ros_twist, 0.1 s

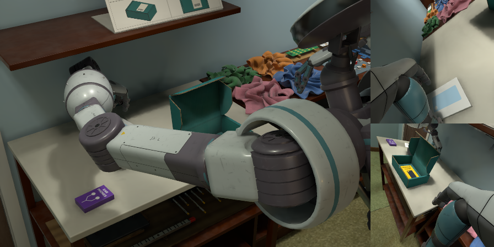R 524 -433 981, -13 6 -99, 79 61 -6, 119, tips 21 -14 152, 30 125 155, 5 130 154. L 995 126 854, 17 4 -99, -31 95 -2, 66, tips 21 1 154, 21 -117 155, 8 -54 92. Base. Camera -398 752 1732, 71 -48 -52, -57 -82 -2

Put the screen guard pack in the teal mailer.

right_twist: {linear: {x: 0.000, y: 0.000, z: 0.000}, angular: {x: 0.00, y: 0.00, z: 0.00}}
right_gripper: {position: 0.119}
right_thumb: {thumb_x: 0.000, thumb_y: 0.000, thumb_z: 0.000}
right_index: {index_x: 0.000, index_y: 0.000, index_z: 0.000}
right_middle: {middle_x: 0.000, middle_y: 0.000, middle_z: 0.000}
left_twist: {linear: {x: 0.021, y: 0.004, z: -0.051}, angular: {x: 0.10, y: 0.00, z: -0.41}}
left_gripper: {position: 0.066}
left_thumb: {thumb_x: 0.000, thumb_y: 0.000, thumb_z: 0.000}
left_index: {index_x: 0.000, index_y: 0.000, index_z: 0.000}
left_middle: {middle_x: 0.000, middle_y: 0.000, middle_z: 0.000}
cmd_vel: {linear: {x: 0.000, y: 0.000}, angular: {z: 0.00}}
